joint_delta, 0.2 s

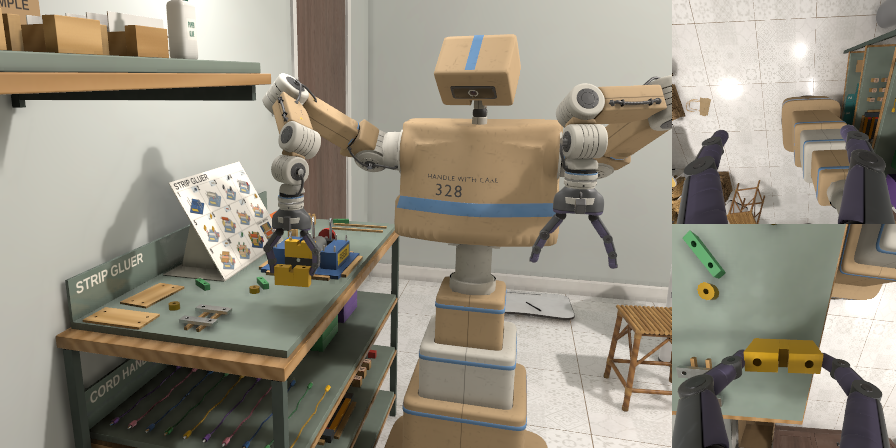R joints -39 137 28 109 -56 24 51, 375 -393 914, 0 0 -100, -7 100 0, 77, tips 0 -48 146, 0 46 147. L joints 125 27 -106 101 -84 29 -108, 392 220 994, 0 0 -100, 0 -100 0, 126, tips 0 75 146, 0 -74 147. Torso joints 443. Base. Camera 1621 103 1354, -93 -29 -24, -30 96 -1

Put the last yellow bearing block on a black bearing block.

R565482536523424545414486t500526496i500464492 L499500500500501499500500 B500500500
